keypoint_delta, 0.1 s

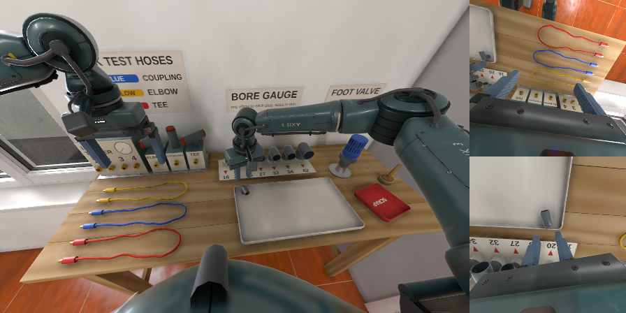R 29 408 364, 0 100 2, -92 1 -39, 30. L -225 233 256, 0 100 0, -99 0 -11, 110. Base. Camera 481, 0 66 75, 100 0 0

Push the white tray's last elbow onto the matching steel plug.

R505510481499500500501500496 L500500500 B500500500
